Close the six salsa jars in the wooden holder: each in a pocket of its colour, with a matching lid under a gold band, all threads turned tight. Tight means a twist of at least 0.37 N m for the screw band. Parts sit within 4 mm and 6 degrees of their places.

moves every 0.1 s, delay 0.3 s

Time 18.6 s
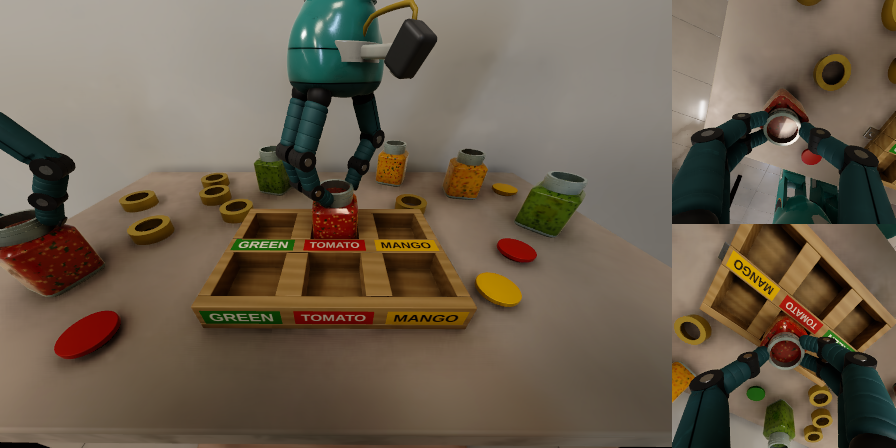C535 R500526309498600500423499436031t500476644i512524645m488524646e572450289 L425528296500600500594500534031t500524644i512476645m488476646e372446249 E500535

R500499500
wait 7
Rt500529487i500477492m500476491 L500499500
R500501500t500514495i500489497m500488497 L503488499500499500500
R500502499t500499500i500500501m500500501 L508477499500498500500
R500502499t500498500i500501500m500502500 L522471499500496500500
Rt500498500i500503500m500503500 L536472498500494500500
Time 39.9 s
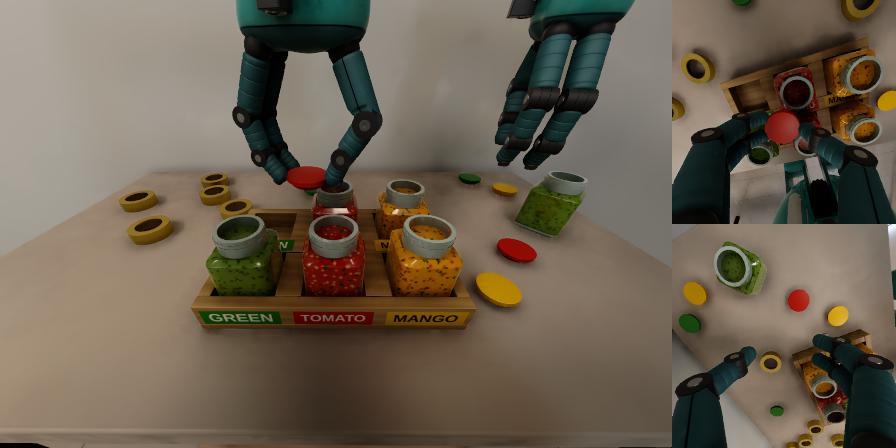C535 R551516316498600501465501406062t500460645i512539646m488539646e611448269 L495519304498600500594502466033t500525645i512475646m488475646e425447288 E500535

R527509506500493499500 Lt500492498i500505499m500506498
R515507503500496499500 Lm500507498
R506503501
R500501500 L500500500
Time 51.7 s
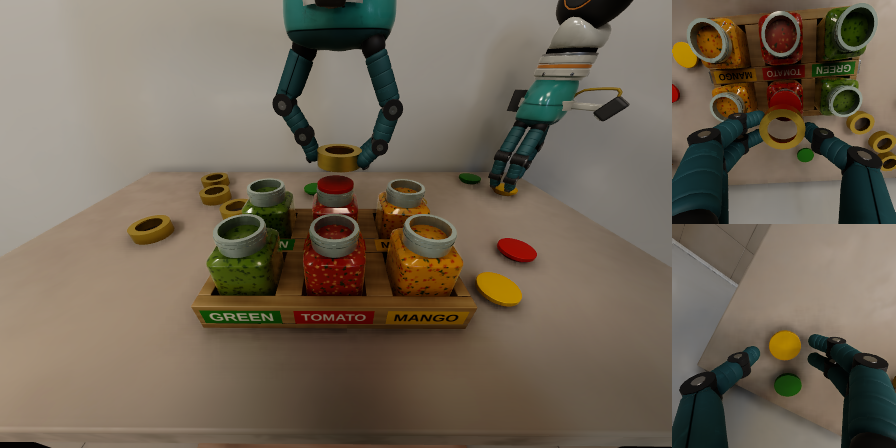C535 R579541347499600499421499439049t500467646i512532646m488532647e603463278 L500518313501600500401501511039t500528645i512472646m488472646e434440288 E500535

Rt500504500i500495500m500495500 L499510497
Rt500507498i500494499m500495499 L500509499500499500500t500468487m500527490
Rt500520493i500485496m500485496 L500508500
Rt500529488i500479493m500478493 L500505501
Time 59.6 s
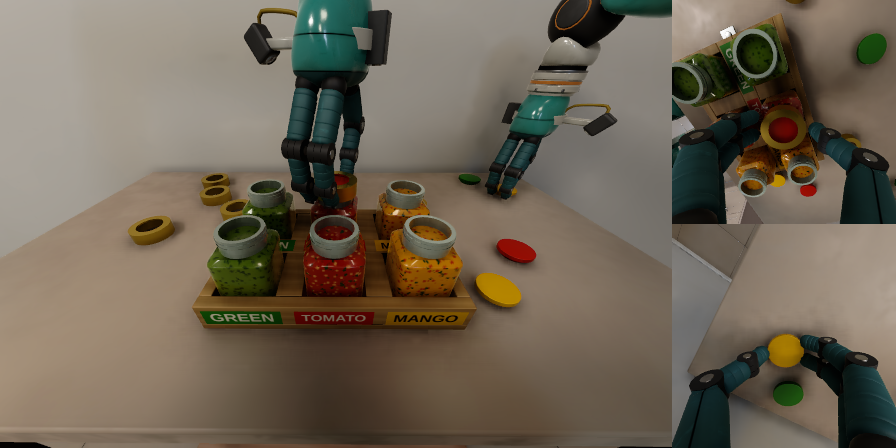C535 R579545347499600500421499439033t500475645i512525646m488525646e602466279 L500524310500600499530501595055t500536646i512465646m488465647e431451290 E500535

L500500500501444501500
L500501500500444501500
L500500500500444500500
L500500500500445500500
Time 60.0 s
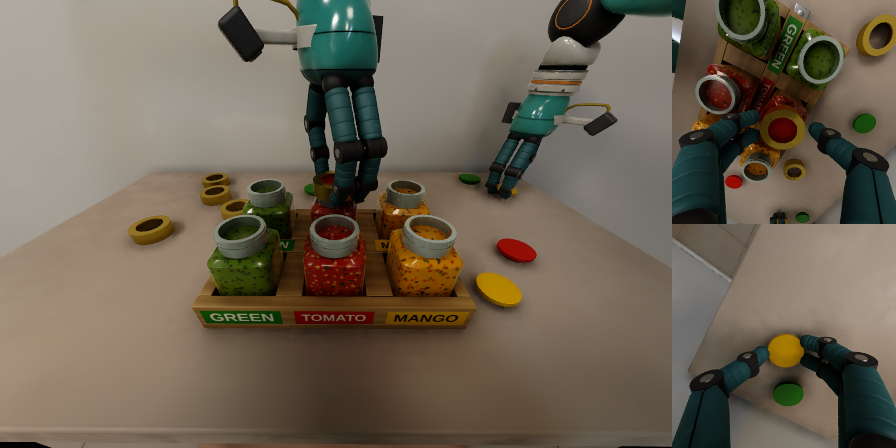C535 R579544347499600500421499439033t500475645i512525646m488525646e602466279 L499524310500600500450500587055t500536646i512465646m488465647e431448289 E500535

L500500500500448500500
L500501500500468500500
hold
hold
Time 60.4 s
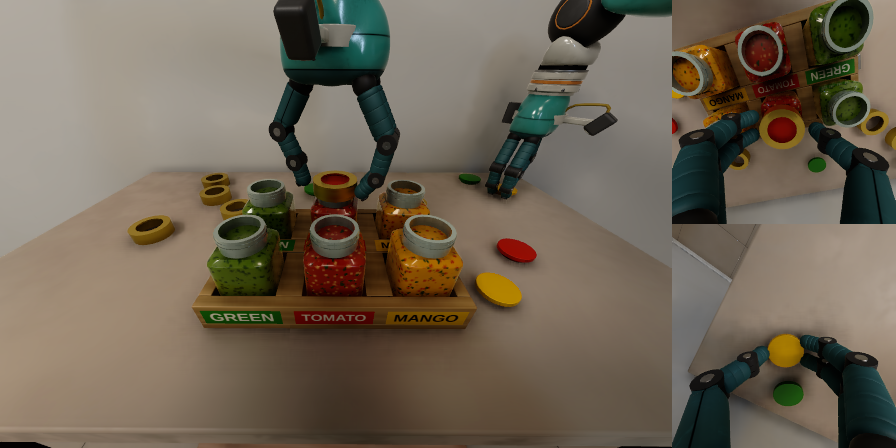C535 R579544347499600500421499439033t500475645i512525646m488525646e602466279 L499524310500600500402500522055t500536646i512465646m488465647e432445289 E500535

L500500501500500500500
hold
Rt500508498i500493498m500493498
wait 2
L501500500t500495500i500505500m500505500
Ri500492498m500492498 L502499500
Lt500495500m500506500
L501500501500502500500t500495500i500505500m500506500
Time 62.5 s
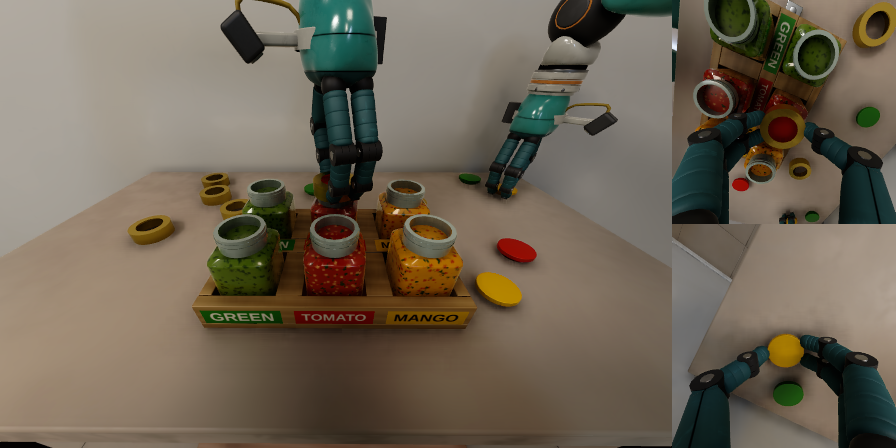C535 R579544347499600500421500439033t500475645i512525646m488525646e602466279 L500524310500600500477500597039t500528645i512472646m488472646e431449290 E500535

L501501500500555500500
L501501500500555500500
L501501500500555500500
L500501500500555500500
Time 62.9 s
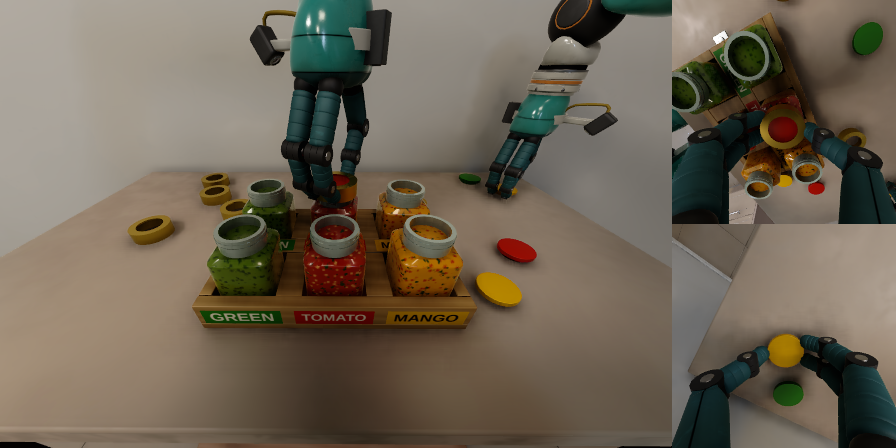C535 R579544347499600500421500439033t500475645i512525646m488525646e602466279 L500525310500600500557500582039t500528645i512472646m488472646e431451290 E500535

L500501500500556500500
L500501500499556500500
L500501500499556500500
L500501500500556500500
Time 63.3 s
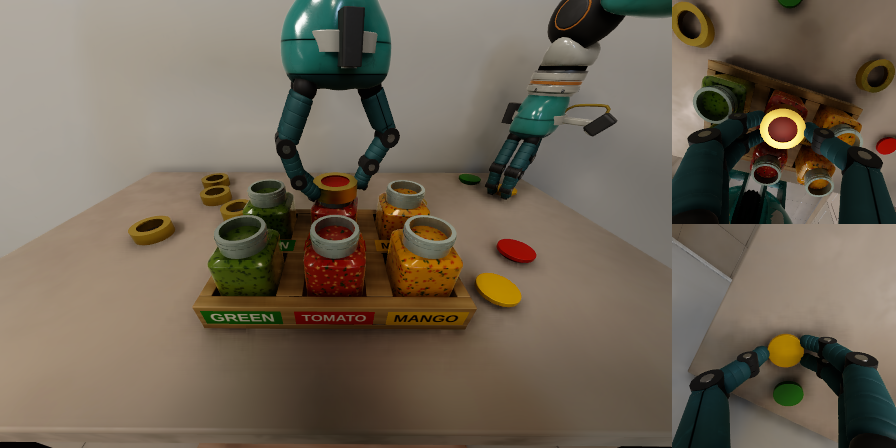C535 R579545347499600500421500439033t500475645i512525646m488525646e602466279 L500525310500600500599500514039t500528645i512472646m488472646e430453290 E500535

L500501501500556500500
L500501501499556500500e499501500
L500501501499555500500
L500501501499553499500
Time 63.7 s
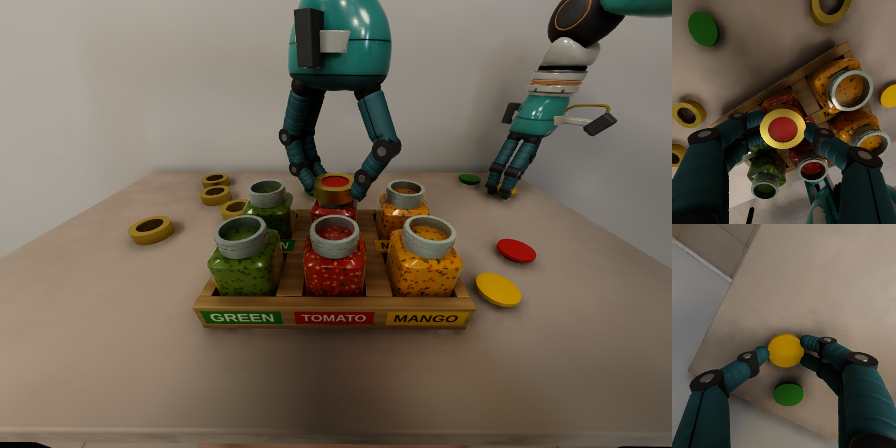C535 R579545347499600500421500439033t500475645i512525646m488525646e602466279 L500525310499600500577501436039t500528645i512472646m488472646e430456290 E500535

L501501500499543499500
L501501500500532500500
L501501500500527500500
R501500500500500500500 L501500500500499500500
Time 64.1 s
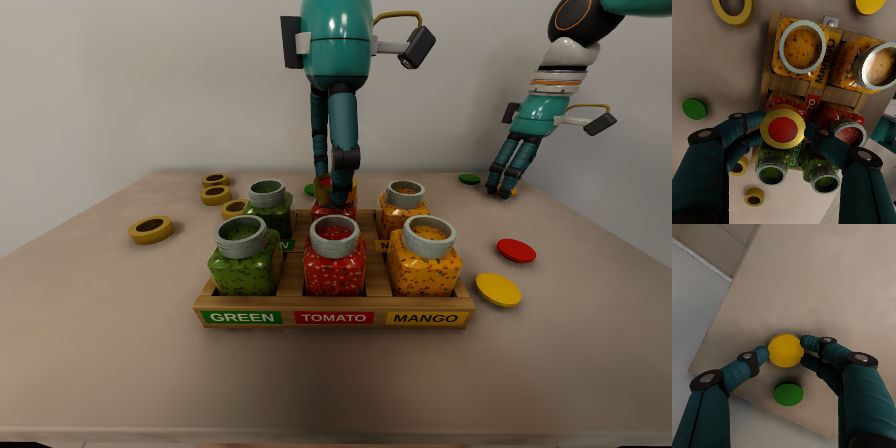C535 R579545347499600500421500439033t500475645i512525646m488525646e602466279 L500525310500600500505500400039t500528645i512472646m488473646e429457290 E500535

hold
hold
R500501500
hold
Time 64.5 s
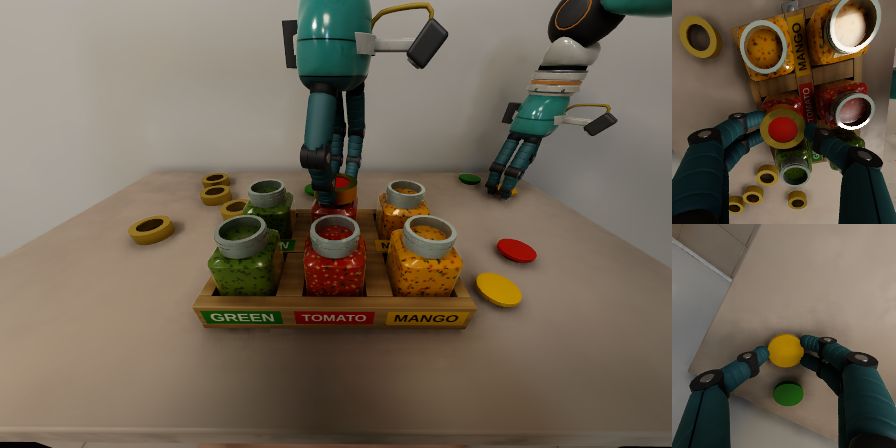C535 R579544347499600500421500439033t500475645i512525646m488525646e602466279 L500525310500600500478500403039t500528645i512472646m488473646e429457290 E500535

R500501500
L500501501500503500500
L500501501500507500500
L500500500500509500500
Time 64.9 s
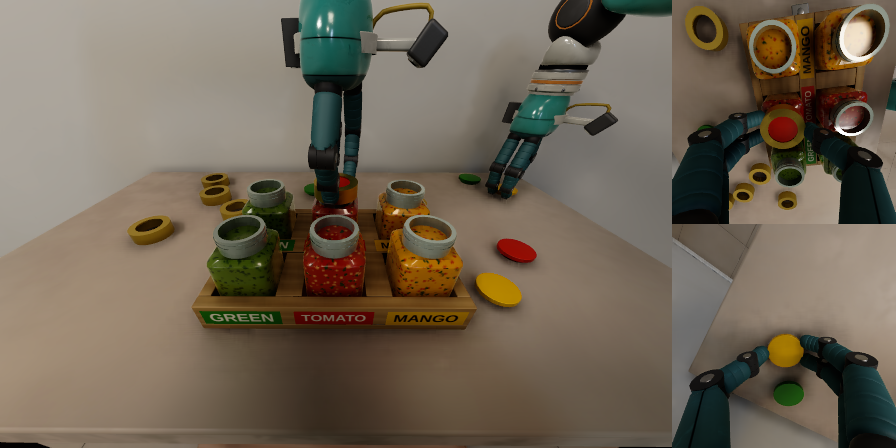C535 R579544347499600500421500439033t500475645i512525646m488525646e602466278 L500525310500600500482500402039t500528645i512472646m488473646e429457290 E500535

Ri500493499m500494499 L500500500500510500500
L500500500499510500500i500527490
L501500500499511500500
Rt500508498i500494498 L501500500500510500500
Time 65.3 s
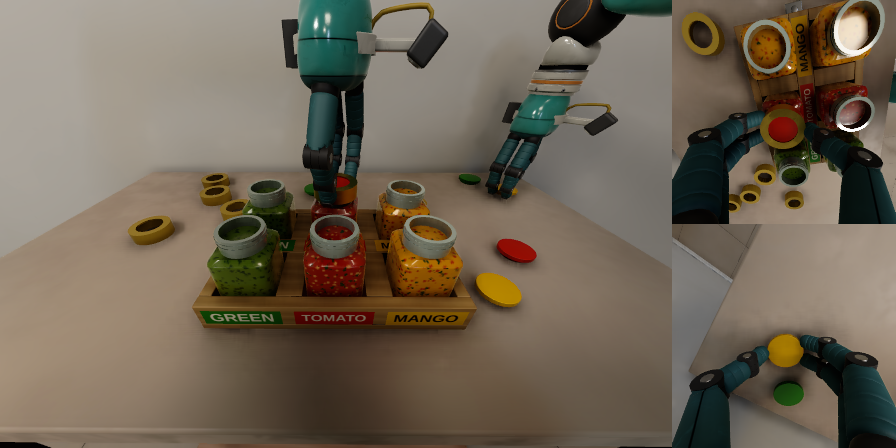C535 R579544347499600500421500439033t500475645i512525646m488525646e602466279 L500525310500600501474500404039t500529645i512472646m488473646e429458290 E500535

R500500500t500507498 L500500500500500500500
hold
hold
hold
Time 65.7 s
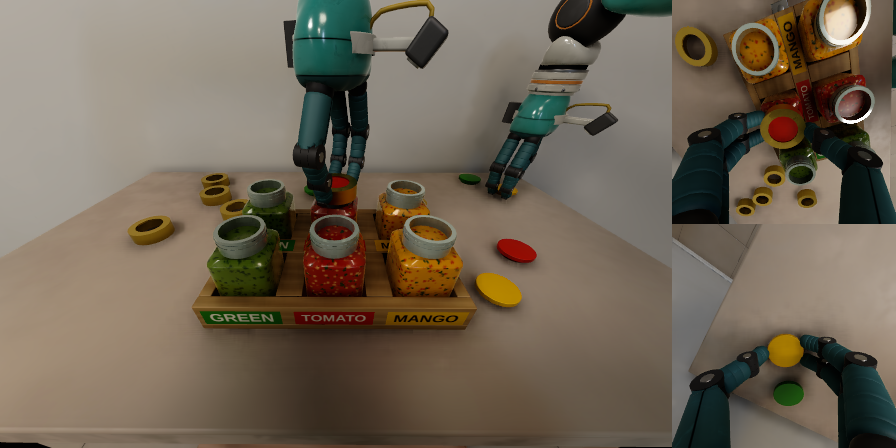C535 R579544347499600500421500439033t500475645i512525646m488525646e602466278 L499525310500600500462500407039t500529645i512472646m488473646e429458290 E500535

hold
R493490496500503500500 L500500500500492500500t500470488i500525491m500525492
R485480491500508500500 L500500500500484500500t500486496i500512497m500512497
R473475484500514500500 L500500500500488500500t500501500i500499500m500500501
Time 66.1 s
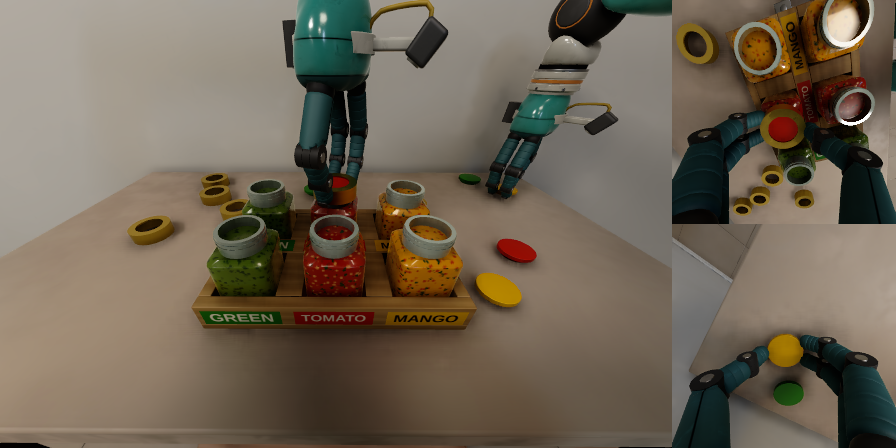C535 R579544347499600500421500439033t500475645i512525646m488525646e602466278 L499525310500600500466500406039t500529645i512472646m488473646e429458290 E500535

R462478477500520500500 Lt500502500i500498500m500498500
R456479474500523500500e500480498 L500499500499499500500t500502500i500497500m500497500
R455480473500523500500e496481501 L500497500t500503500i500496500m500496499
R455481473500524500500e493484502 L500491500t500509500i500491500m500490499
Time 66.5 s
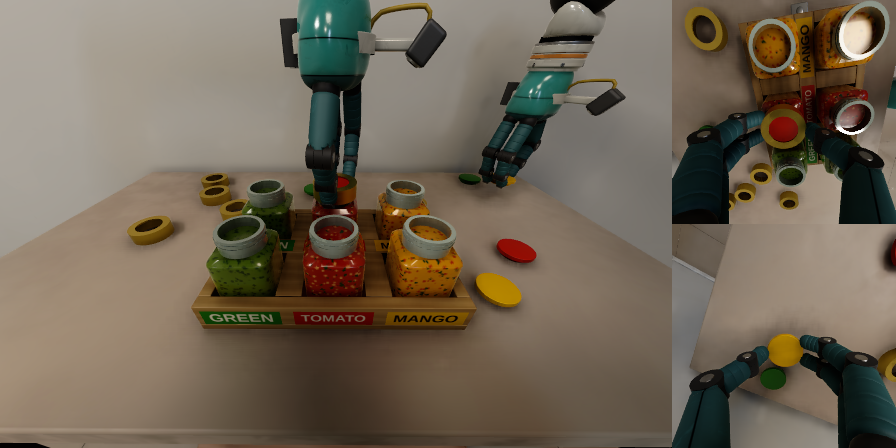C535 R570536342499600501412500452033t500475645i512525646m488525646e604461277 L499525310500600500481500402043t500531645i512471646m488472647e429458290 E500535

R456482473499524501500e490486504 L498486501500498500500t500513500i500488500m500487500
R455480473499524501500e486485505 L487486508500490500500t500510500i500490500
R455482473499524501500e483486507 L474491516500479500500
R454482474500523501500 L464496523500469500500
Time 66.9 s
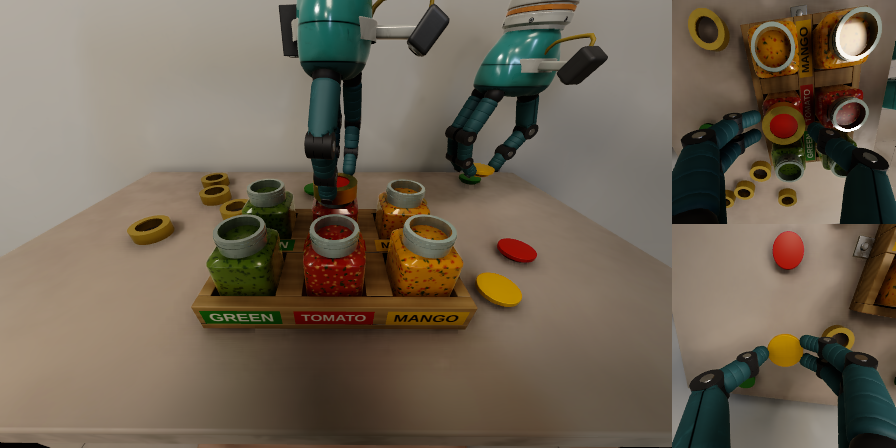C535 R551527330500600501401500485033t500475645i512525646m488525646e603453277 L499522310500600500482500402055t500537645i512465646m488465646e429457290 E500535

R456485474500522500500 L459501526500462500500
R464492479500519500500 L457502527500460501500
R474501485500515501500 L457503527500460501500
R486504492499509501500 L457503527500460500500
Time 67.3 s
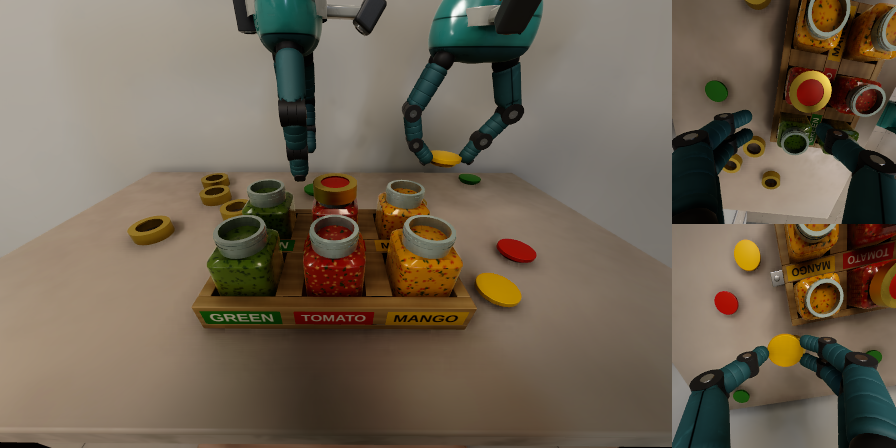C535 R531519319499600501402499519033t500475645i512525646m488525646e596446280 L487519317500600500518500402071t500545645i512457646m488457647e421454288 E500535

R494502497 L457503528501459500500
R498500500500501500500 L457504527500459501500
R500500500 L458508526500460501500
L463518523501460500500e492506497
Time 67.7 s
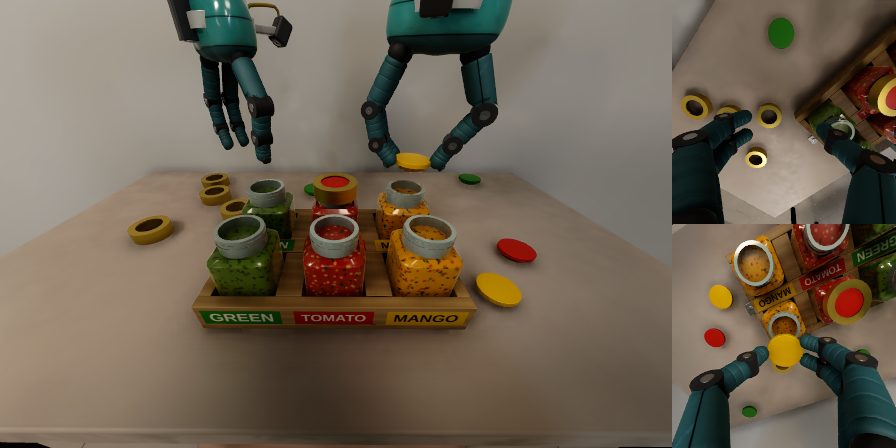C535 R521519313499600501407499537033t500475645i512525646m488525646e589445282 L468520329500600499572499430071t500545645i512457646m488457647e411455285 E500535

L470529519501461500500
L481530512500468500500
L492527505500476501500
L498516502501486501500
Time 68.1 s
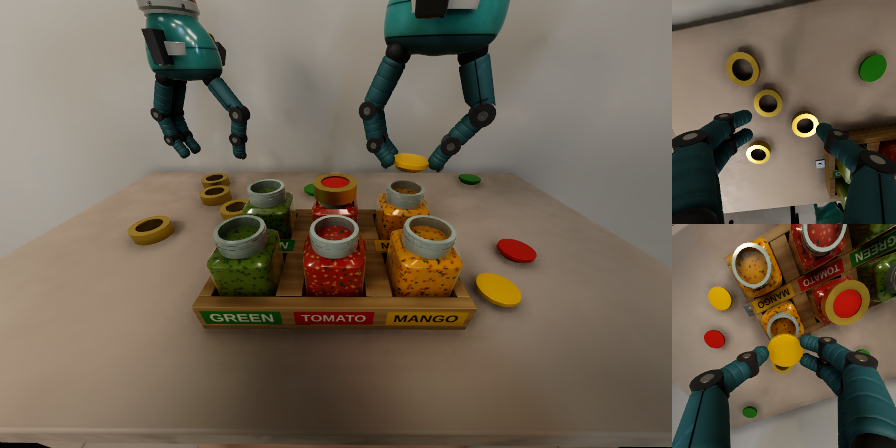C535 R521519313499600501407499538033t500475645i512525646m488525646e589445282 L451526340500600500599500485071t500545645i512457646m488457647e406457283 E500535

L500507500500494500500
R500500500
hold
hold
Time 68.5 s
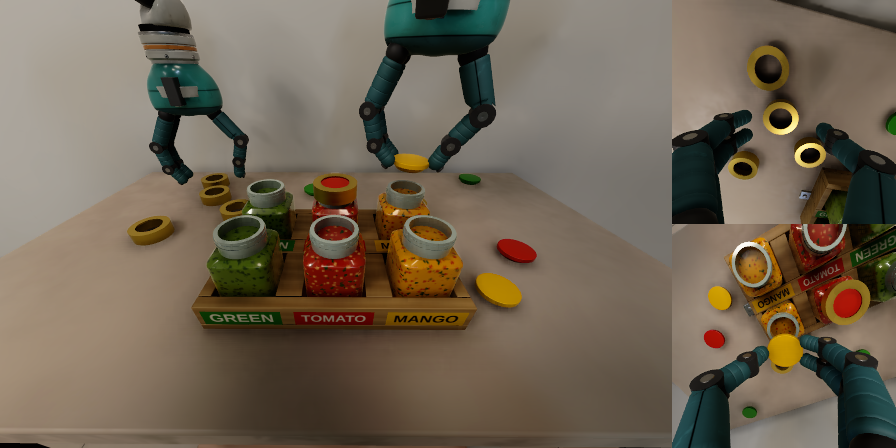C535 R521519313499600501407499538033t500475645i512525646m488525646e589445282 L447535342500600500599500516071t500545645i512457646m488457647e406462283 E500535

hold
L500500500
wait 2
R498502496500500499500 L499509499t500494500i500505500m500505500
R497504491500500498500 L498518498
R497506490499500497500 L498521498i500505500m500505500
R497506492 L499516499t500495500i500505500m500505500
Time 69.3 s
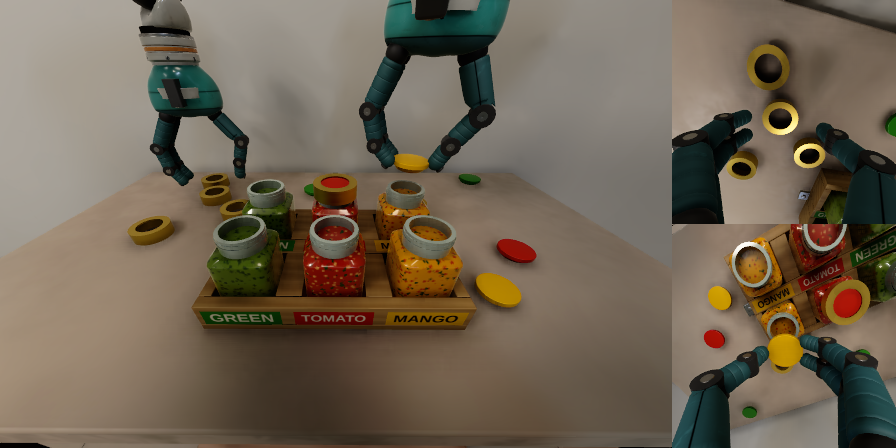C535 R521519313499600501407499538033t500475645i512525646m488525646e589445282 L447535342500600499599500516071t500545645i512457646m488457647e406462283 E500535

R498508495500500499500 L500509500t500495500i500505500m500505500
R499509498 Lt500495500i500505500m500505500
R500507500 Lt500495500i500505500m500505500
R500505500 Lt500495500i500505500m500505500
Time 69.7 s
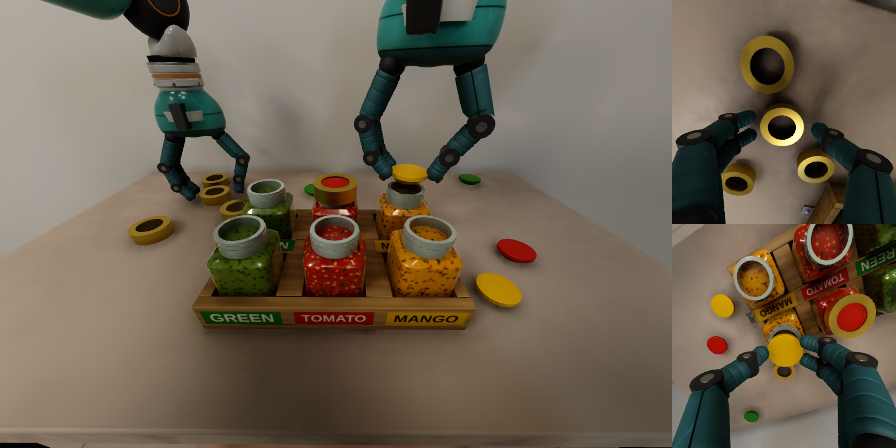C535 R520521309502600500407502538033t500475645i512525646m488525646e587445283 L447543342500600499599500516059t500538645i512462646m488462647e406466283 E500535

R500503500 Lt500496500i500505500m500505500
Re498497500 Lt500496500i500505500m500505500
Lt500501500i500505500m500505500
Lt500495499i500504499m500505499
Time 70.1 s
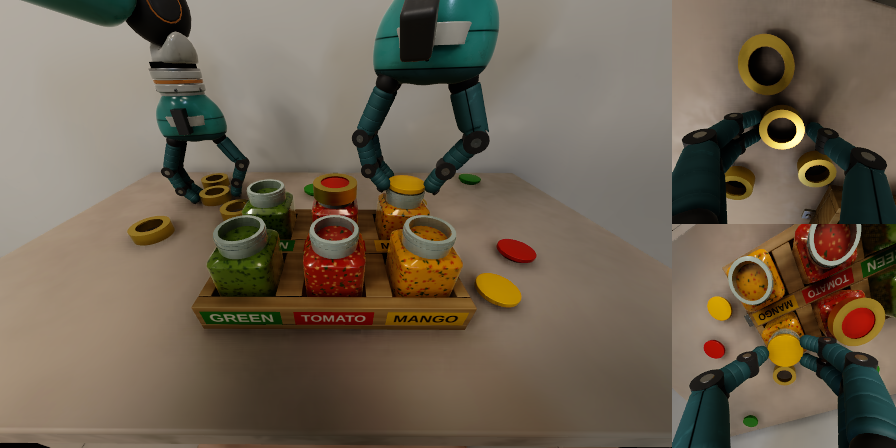C535 R520524309503600501407502538033t500475645i512525646m488525646e586447284 L447544342500600499599500516047t500532645i512468647m488468647e406467283 E500535

Lt500481494i500513496m500514496
Lt500468488i500521493m500522493
Lt500466485i500524491m500525491
Lt500466486i500525492m500526491
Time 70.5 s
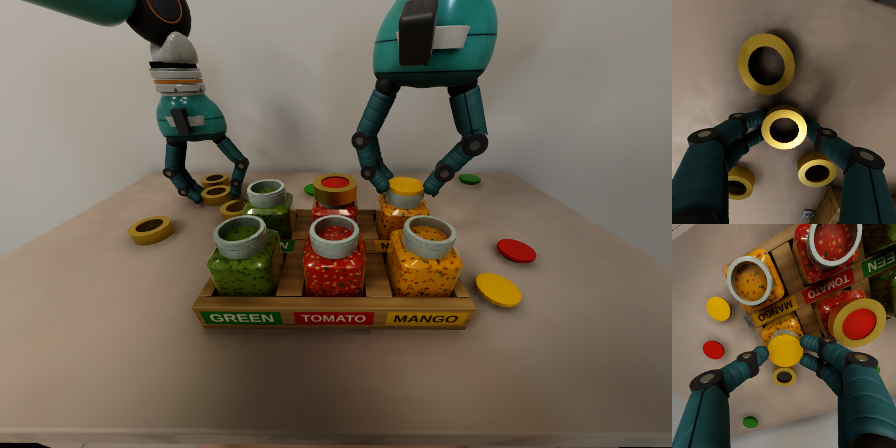C535 R519525309503600501407502538033t500475645i512525646m488525646e586446284 L447544342500600499599500516043t500532645i512472647m488471647e406467283 E500535

Rt500506498i500496499m500496499 L500498500500499500500i500526491
Rt500502500i500499500m500499500 L503488499500494500500
Rt500499500i500501500m500501500 L509478497500486500500
Rt500498500i500502500m500502500 L522472492501473501500
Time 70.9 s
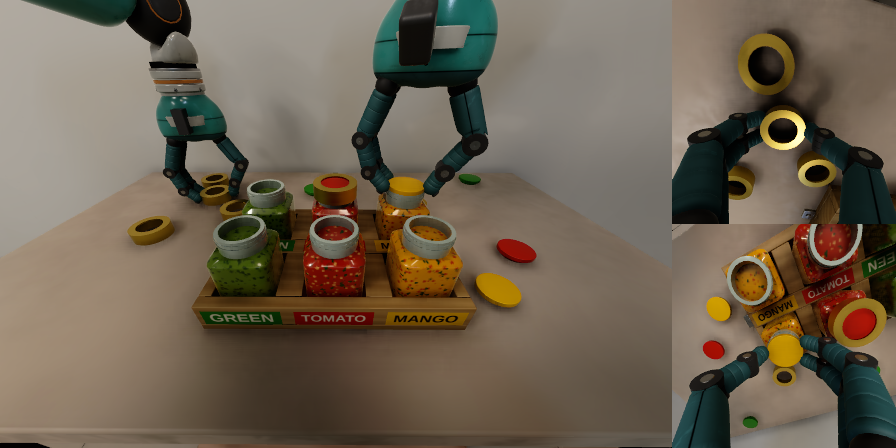C535 R519525309503600501407502538033t500475645i512525646m488525646e586446284 L447544342500600499599500516039t500528644i512473646m488472646e406467283 E500535

Rt500497500i500503500m500503500 L534473488500461501500
R500499500t500496500i500504500m500504500 L541477485500455500500
R500497500500499500500t500488500i500512500m500512500 L544482484500454500500e519484507
R500492500t500487500i500512500m500512500 L545484484500454500500
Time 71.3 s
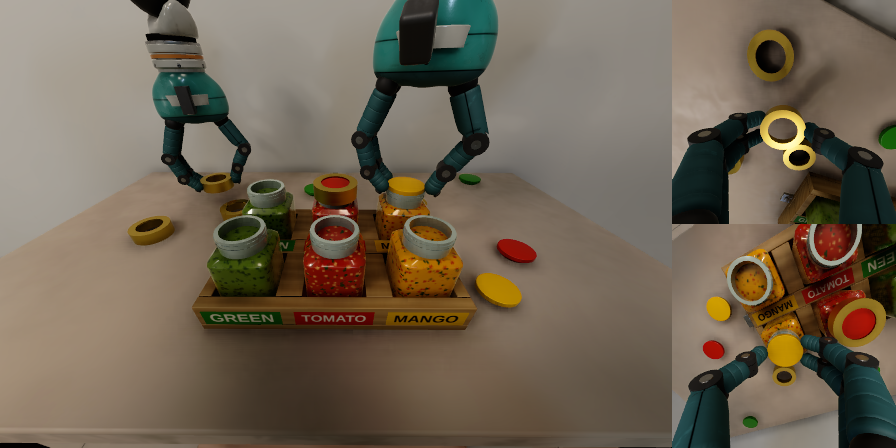C535 R520525309503600501407502538036t500473645i512526646m488526646e586446284 L452536340500600500592500538039t500528644i512473646m488472646e406462284 E500535

R502487501m500510500 L545484484500453500500
R509483509 L545484483500453500500
R519485519 L545484483500454500500
R529495529 L545485484500454499500
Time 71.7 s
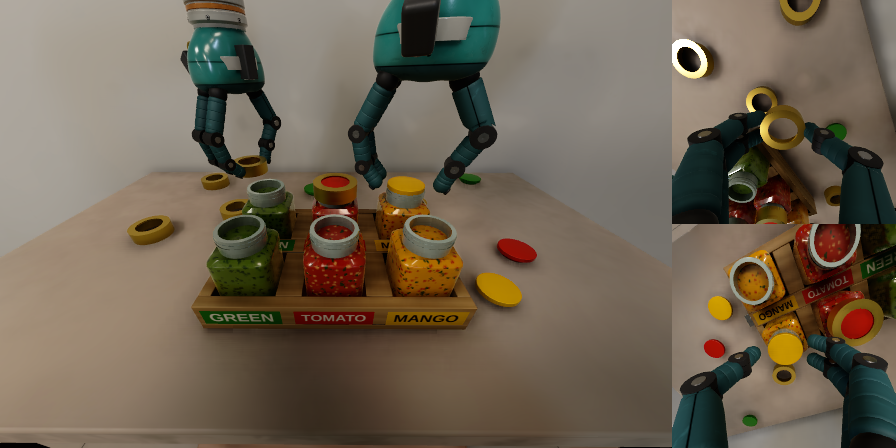C535 R520523309503600501407502537056t500463645i512536646m488536647e586445284 L470527333500600500548500587039t500528644i512473646m488472646e414455287 E500535

R535506535500501501500 L545485485500454499500
R538512538 L545485485499453500500
R537513538501500501500e510510498 L545485484499453500500
R537514537e506510499 L545487483500454500500
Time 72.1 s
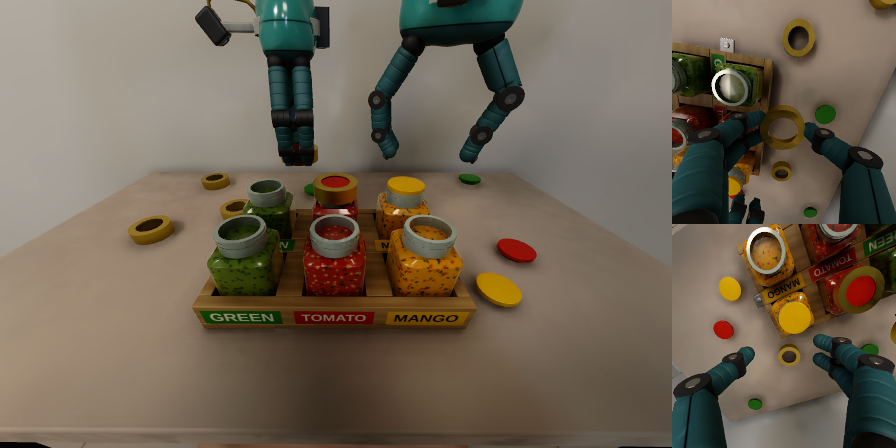C535 R527517316502600501407502537065t500458645i512540646m488540646e591444282 L490520326500600501481499598039t500528644i512473646m488472646e427450289 E500535

R537513537e503513500 L543493484501455500500
R537513538501500501500e500514502 L533504488501462499500
R537515537 L520515493500471499500
R536515537501500500500 L509513497499482499500
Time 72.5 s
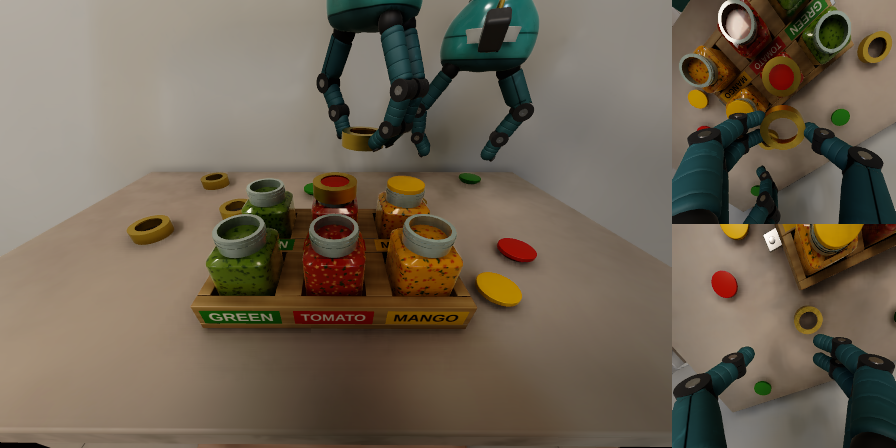C535 R544523333501600501407500537065t500458645i512540646m488540646e595449281 L510513319500600500422500563039t500528644i512473646m488472646e443445289 E500535

R534513537502500500500 L503505499500492499500
R528515529
R520516519501500500500
R510510511
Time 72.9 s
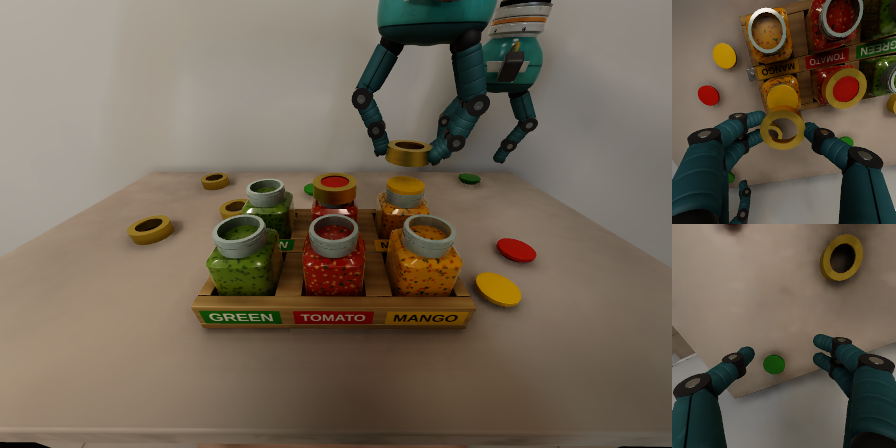C535 R560529349500600501407499537065t500458645i512540646m488540646e593457283 L520517315500600500403500523039t500528644i512473646m488472646e452445289 E500535

R503504505
R500501502501500500500
L500500500500500501500
hold
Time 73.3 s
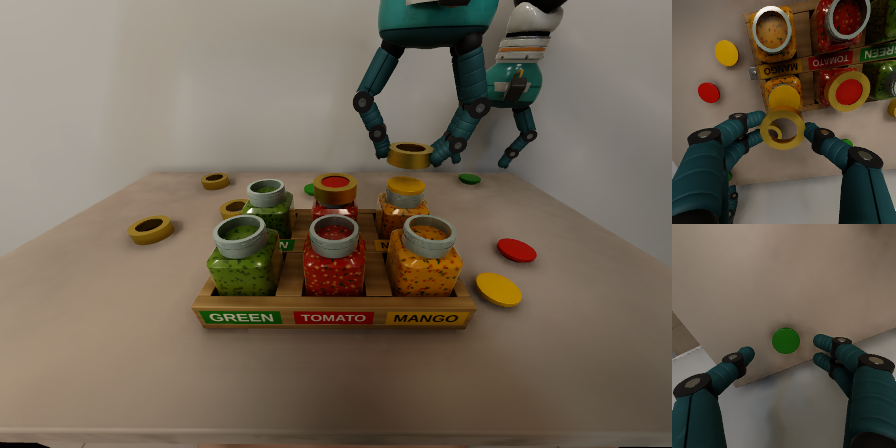C535 R569535358499600502407498537065t500458645i512540646m488540646e588464285 L520517315501600501402501522039t500528644i512473646m488472646e452445289 E500535

hold
hold
R500510501t500504500i500496500m500496500 L499502494500494499500
R500520501t500512500i500488500m500488500 L498504488501488499500
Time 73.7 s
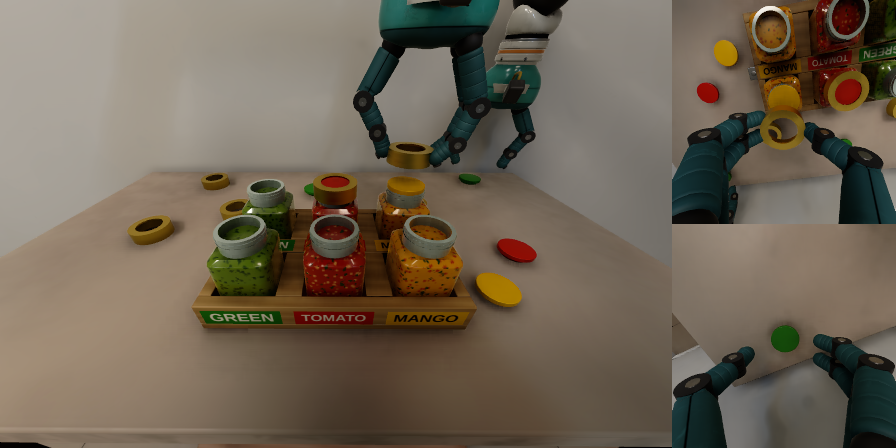C535 R569535359499600503407498537065t500458645i512540646m488540646e588464286 L520517315500600501402500522039t500528644i512473646m488472646e452445289 E500535

R500523500t500512500m500488500 L497506487501487499500
R499518501t500512500i500489500m500488500 L497506489501488499500
R500511500t500508498i500494499m500494499 L498508493500492500500
R500504500t500502500i500498500m500498500 L499510497
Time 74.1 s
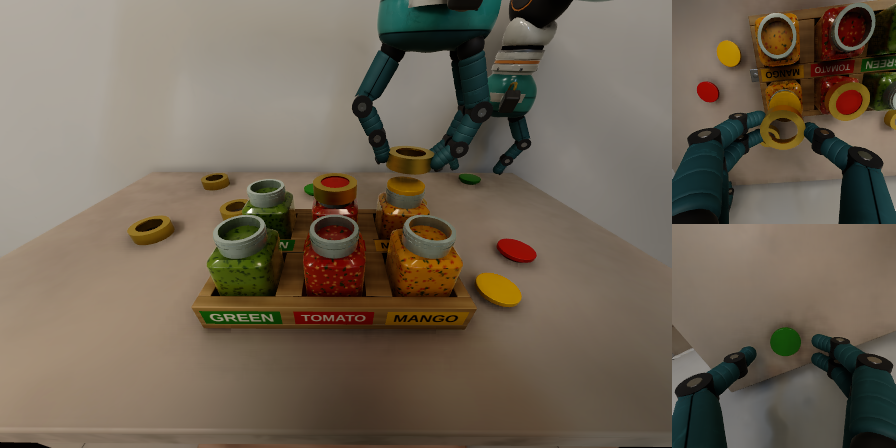C535 R569540359499600503407498537057t500463645i512536646m488537647e587467286 L520518312501600501401501513039t500528644i512473646m488472646e451445289 E500535

Rt500506499i500495500m500495499 L500510500500500500500
Rt500517495i500487497m500486496 L501508501
Rt500528489i500478493m500478493
Ri500480493 L500502500
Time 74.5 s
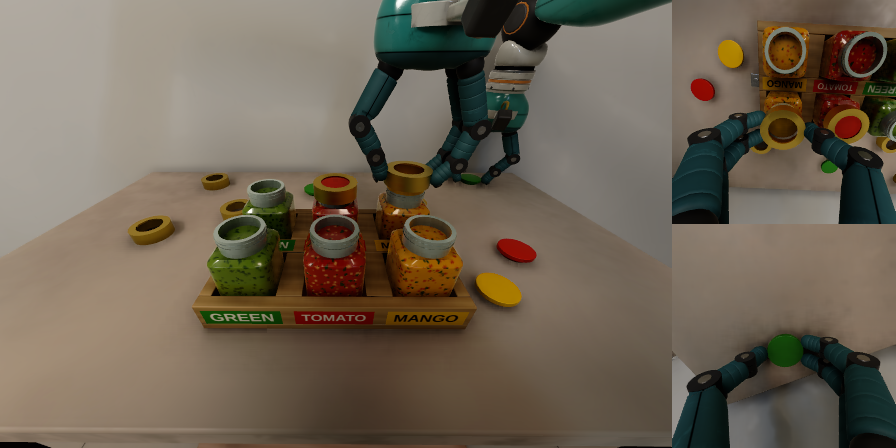C535 R569544359499600503407498537036t500473644i512526646m488527646e586470286 L519522309501600502400501501039t500528644i512473646m488472646e449445289 E500535

Rt500523492i500482495m500482495
Rt500518494i500485496m500486496
Rt500516495i500488497m500488497
Rt500513496i500489497m500489497
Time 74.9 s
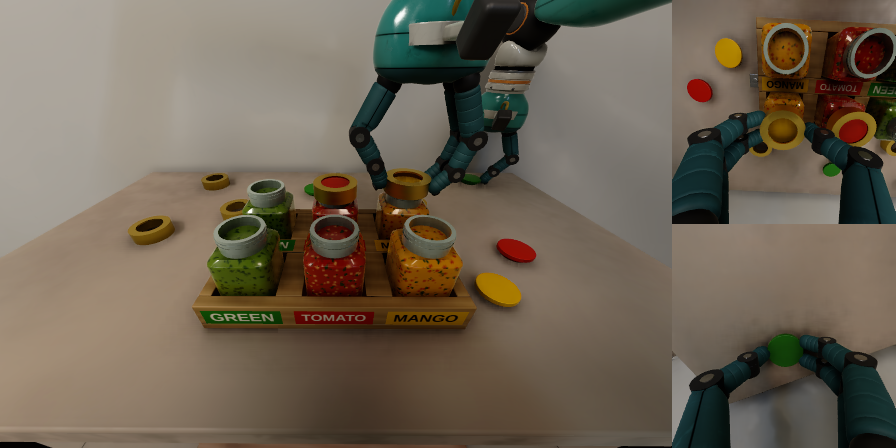C535 R569544360499600503407498537032t500476644i512525646m488524646e585470286 L519524309502600502400502501039t500528644i512473646m488472646e449446289 E500535

Rt500512497i500491498m500491498
Rt500510497i500492498m500492498
L500502500500504500500
R500502500t500509498m500493499 L499502501500524500500
Ri500493498 L499502501500545500500
Rt500508498 L499502502500554500500
Rm500493498 L500502502499557500500
Rt500507498i500494498m500494498 L500502502500557501500
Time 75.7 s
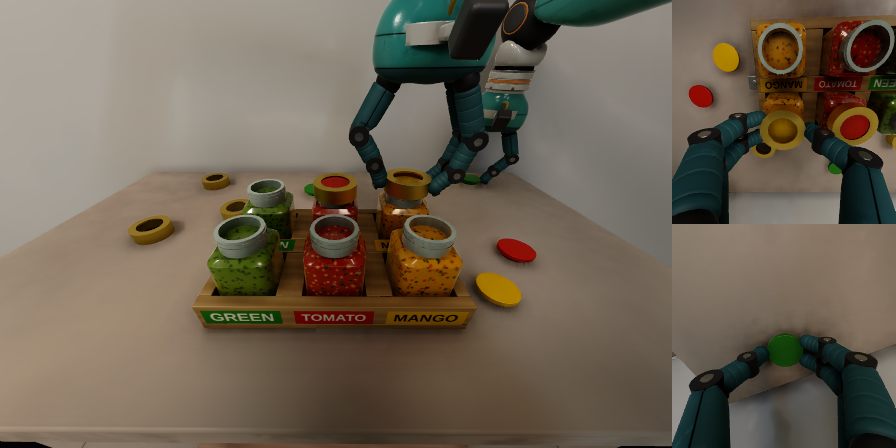C535 R569544360499600503407498537032t500475645i512525646m488524646e585470286 L519524309502600502401502516039t500528644i512472646m488472646e449446289 E500535

Ri500494499 L500502501500558500500
L500502501500558500500m500527490
Rt500509498i500492498m500493498 L501502501500557500500
Rt500510497m500492498 L501502501500557500500
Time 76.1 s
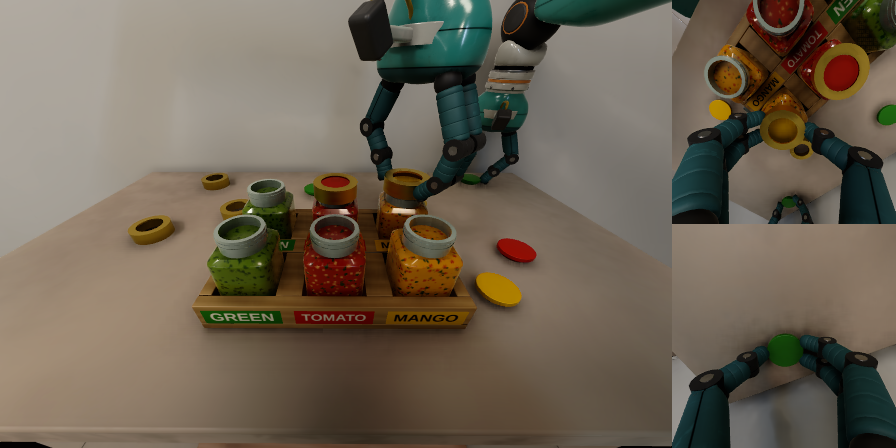C535 R569544360499600503407498537033t500475645i512525646m488525646e586470286 L519524310503600500445501583039t500528644i512472646m488472646e448450290 E500535

L501502501500557500500
L501502501500557500500
L501502501500556500500
L501502500500557500500
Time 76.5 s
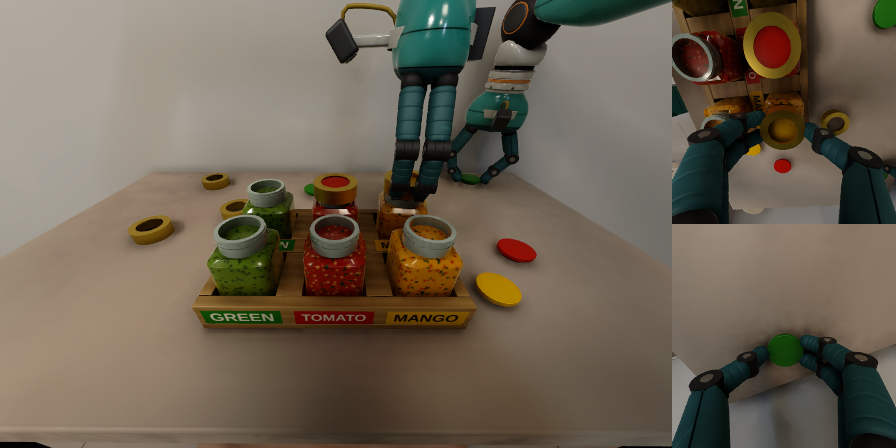C535 R569544360499600503407498537033t500475645i512525646m488525646e586470286 L519524310502600498527501596039t500528644i512472646m488472646e448454291 E500535

L502502500500557500500
L502502500499557500500e504501499
L501502500499557500500
L501502499500558500500
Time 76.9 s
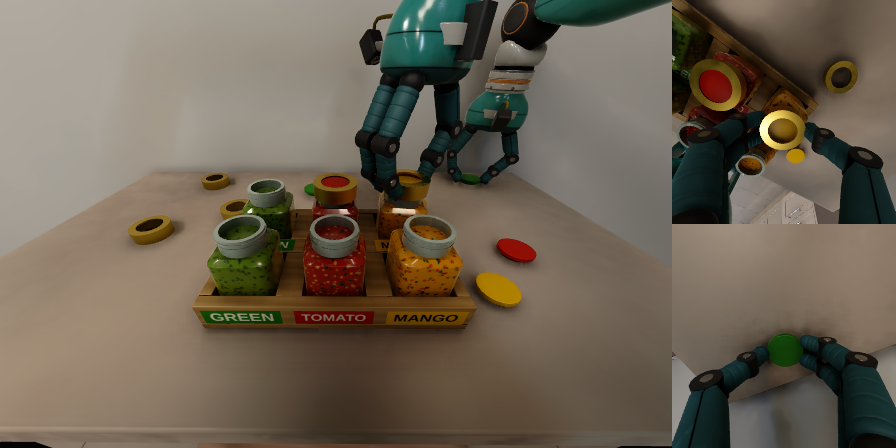C535 R569544360499600503407498537033t500475645i512525646m488525646e586470286 L520524310500600498589501545039t500528644i512472646m488472646e449456291 E500535

L501502499500557500500
L501502499500557500500
L501502499500558500500
L501503499499558500500
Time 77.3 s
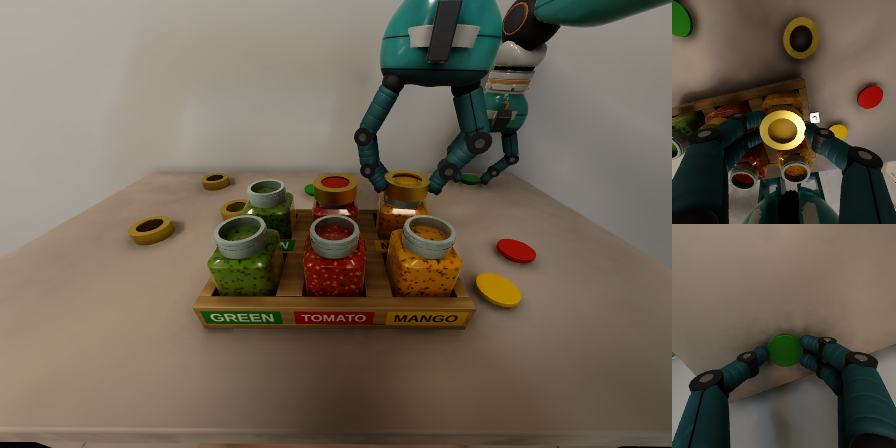C535 R569545360499600503407498537032t500475645i512525646m488525646e585470286 L520524310498600499593502462039t500528644i512472646m488472646e451457291 E500535

L500503499499558500500
L500502499499557500500
L500502499500557500500
L500503499500557499500
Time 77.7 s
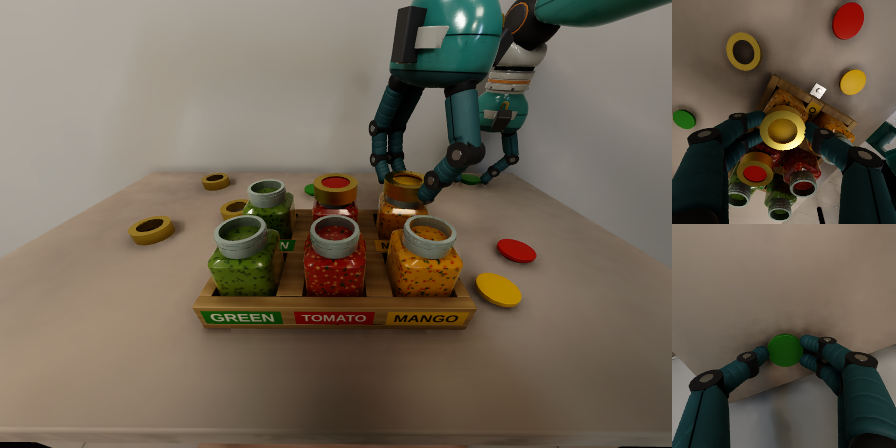C535 R569545360499600503407498537032t500475645i512525646m488525646e585470286 L520524310497600501533502406039t500528644i512472646m488472646e450458291 E500535

L500503499499558499500
L499502500499558500500
L499502500500553500500
L500502500500534500500
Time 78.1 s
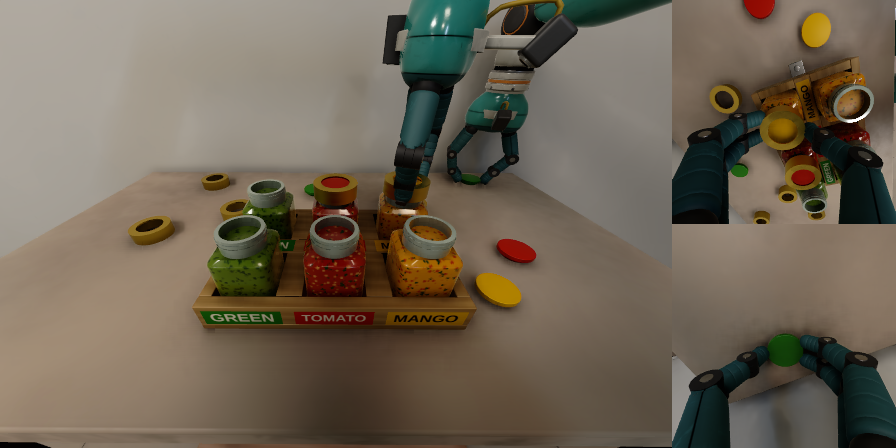C535 R569545360499600503407498537032t500475645i512525646m488525646e585470286 L520524309499600503452502413039t500528644i512473646m488472646e448459291 E500535

hold
hold
hold
L500500500
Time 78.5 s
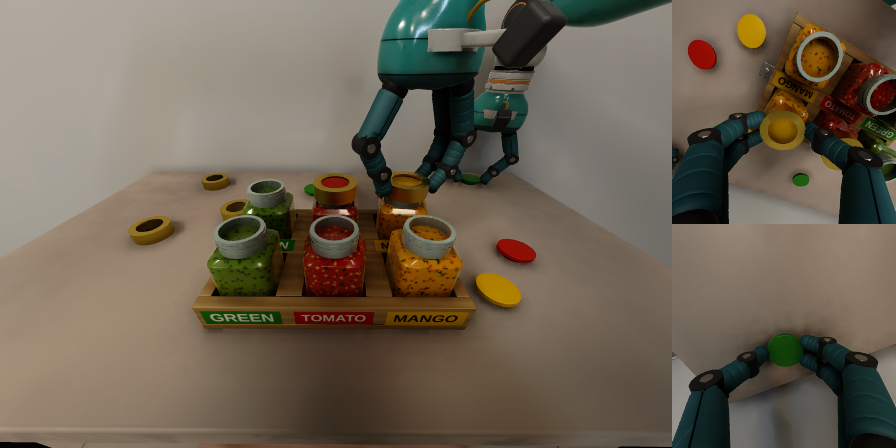C535 R569545360499600503407498537032t500475645i512525646m488525646e585470286 L519525309501600503406502465039t500528644i512473646m488472646e447460291 E500535

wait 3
L500501500t500480494i500516496m500517495
L500502499t500496499i500503499m500503499
Lt500501500i500499500m500499500
Lt500502500i500498500m500498500
L500502500500498500500t500503500i500497500m500497500
L500501500500493500500t500505500i500495500m500495500
Ri500491498 L500500501500475500500t500505500
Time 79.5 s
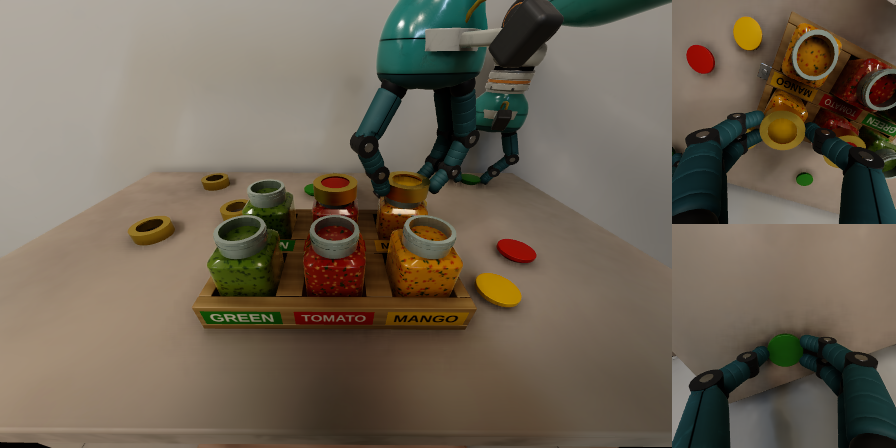C535 R569545359499600503407498537032t500475645i512525646m488525646e585470286 L519525309501600503406502467043t500530645i512470646m488470647e447460291 E500535

L501499501500455500500t500503501
L501499501499446500500m500499500
L500499501499444500500
L500499501500444500500
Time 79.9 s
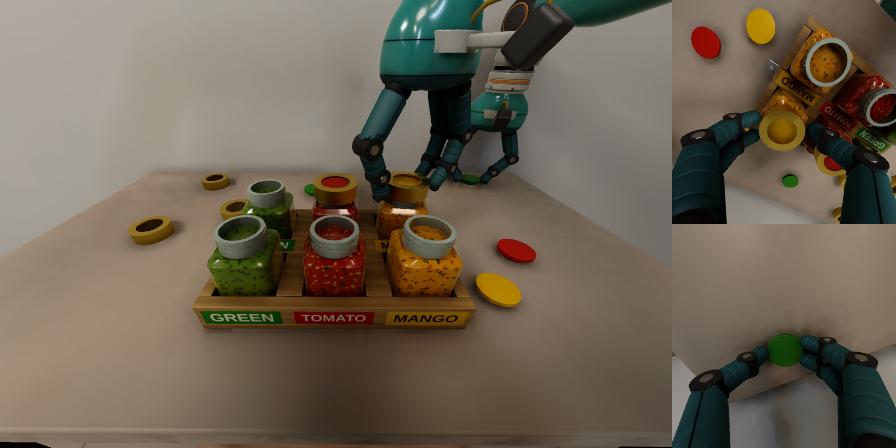C535 R569544360499600503407498537032t500475645i512525646m488525646e585470286 L519525309500600503418502443052t500535645i512466646m488465647e447460291 E500535

L501500500500444500500
L501501500500444500500t500501500
L500501501500443500500
L500500501500444500500
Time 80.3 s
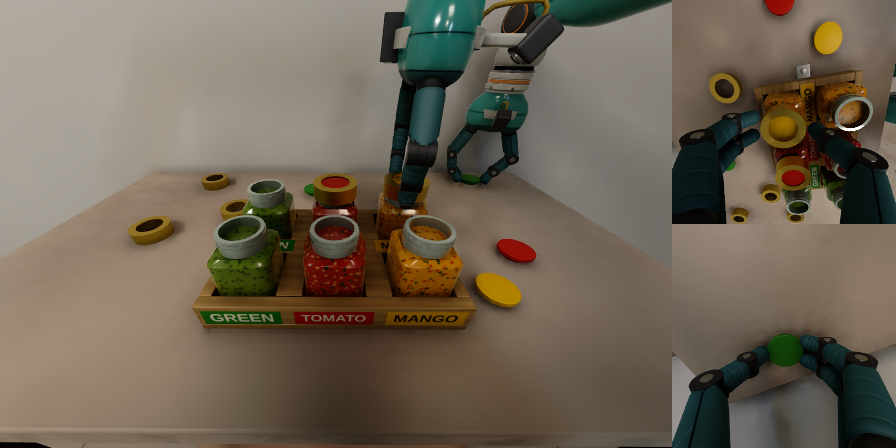C535 R569544360499600503407498537032t500475645i512525646m488525646e585470286 L519524310499600502488502401053t500536646i512466646m488465647e448459291 E500535

L500500501500444500500
L501500501500444500500
L501500501500444500500
L500500500500444500500
